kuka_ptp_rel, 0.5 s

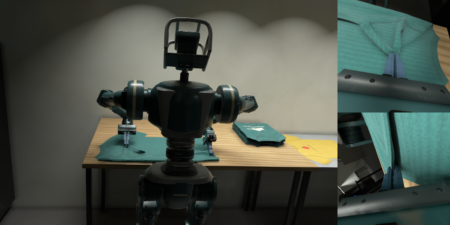R joints 80 41 -117 90 -63 91 -49, 297 -236 27, -75 -2 -66, 66 3 -75, 4. L joints 78 31 -115 60 -59 104 -154, 386 261 32, -78 -1 -62, -2 100 0, 3. Torso joints 450. Base. Camera -1194 193 695, 95 -11 -28, -9 -99 7

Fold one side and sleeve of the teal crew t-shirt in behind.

R: PTP_REL {A1 -0.52, A2 -0.57, A3 0.11, A4 -1.22, A5 0.36, A6 0.28, A7 -0.73}
R: GRIP(1.4)
L: PTP_REL {A1 -1.57, A2 -2.67, A3 0.09, A4 -5.68, A5 -0.40, A6 0.82, A7 -2.73}
L: GRIP(0.3)
